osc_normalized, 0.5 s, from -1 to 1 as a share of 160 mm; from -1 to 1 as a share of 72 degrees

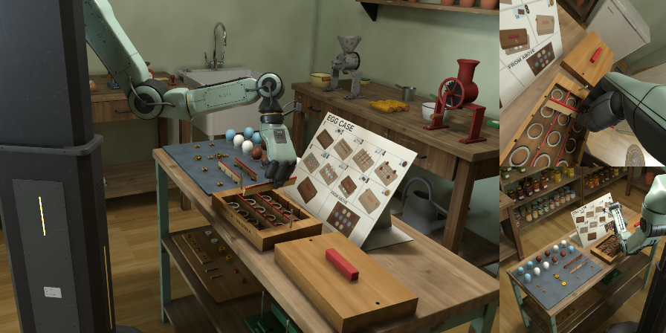R 16 -579 142, 19 20 -96, -85 -45 -27, 0, tips 19 48 148, 22 66 150, 8 54 76, -14 52 67. Base. Camera -1223 -587 674, 93 6 -37, 8 -100 4

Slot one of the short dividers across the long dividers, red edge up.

[-0.095, -0.105, -0.330, 0.010, 0.001, -0.047, 1.00, 0.000, 0.000, 0.000, 0.000, 0.000, 0.000, 0.000, 0.000, 0.000, 0.000, 0.000, 0.000, 0.000, 0.000, 0.000]
